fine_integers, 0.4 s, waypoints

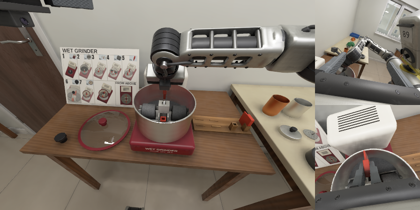R 506 4 198, 57 -1 -82, -2 -100 0, 13. L 344 163 451, -4 -100 -7, -99 3 11, 110. Base. Head 4 42. Camera 123 6 447, 74 5 -67, 7 -100 0
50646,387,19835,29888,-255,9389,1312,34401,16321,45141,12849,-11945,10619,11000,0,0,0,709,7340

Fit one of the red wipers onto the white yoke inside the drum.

50563,382,18630,29889,-249,9375,0,34400,16318,45134,12855,-11941,10612,11000,-1,2,-3,603,7324
